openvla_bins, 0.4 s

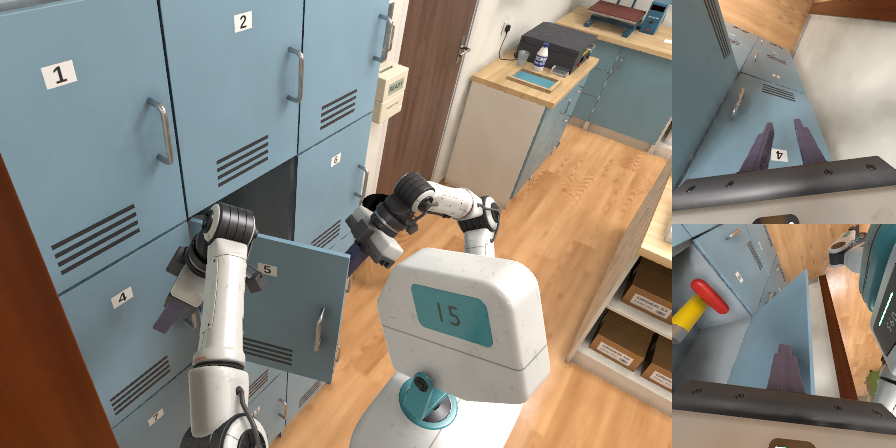R -17 126 1007, -65 72 25, 42 61 -67, 0. L -296 159 870, -55 60 58, -12 63 -77, 38. Camera 1976, 9 -76 -64

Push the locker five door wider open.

116 156 93 130 112 115 0 128 128 128 128 128 128 76
